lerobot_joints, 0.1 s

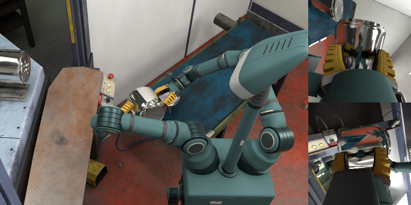R joints -21 66 15 91 47 44 64, 408 286 350, -45 75 -47, -89 -43 17, 63. L joints 101 42 35 116 47 69 -59, 328 433 345, 72 -69 -8, 17 6 98, 68. Torso joints 25. Camera -855 435 1812, 65 -6 -76, -2 -100 6
{"right_j1.pos": -21.3, "right_j2.pos": 66.5, "right_j3.pos": 15.2, "right_j4.pos": 91.0, "right_j5.pos": 46.8, "right_j6.pos": 43.9, "right_j7.pos": 64.1, "right_grip.pos": 72, "left_j1.pos": 100.6, "left_j2.pos": 41.6, "left_j3.pos": 34.5, "left_j4.pos": 116.0, "left_j5.pos": 47.1, "left_j6.pos": 68.6, "left_j7.pos": -59.0, "left_grip.pos": 77, "t1.pos": 25.4}

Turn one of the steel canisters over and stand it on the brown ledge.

{"right_j1.pos": -25.0, "right_j2.pos": 68.7, "right_j3.pos": 16.0, "right_j4.pos": 87.1, "right_j5.pos": 50.4, "right_j6.pos": 46.0, "right_j7.pos": 73.7, "right_grip.pos": 69, "left_j1.pos": 100.6, "left_j2.pos": 36.2, "left_j3.pos": 33.3, "left_j4.pos": 115.3, "left_j5.pos": 49.7, "left_j6.pos": 69.8, "left_j7.pos": -49.0, "left_grip.pos": 70, "t1.pos": 25.5}
